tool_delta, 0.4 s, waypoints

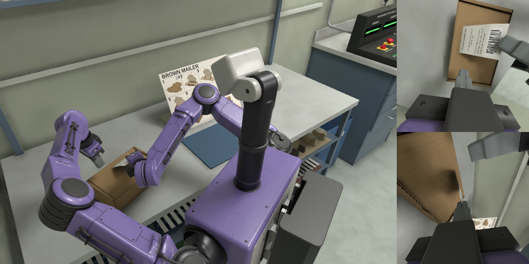R -245 712 756, -43 46 78, -41 -87 29, 0. L -360 705 733, 15 97 19, 80 -1 -59, 0. Base. Camera 856, 0 61 79, 100 1 0

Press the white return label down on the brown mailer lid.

R503461504500500500499 L570495559500500499500
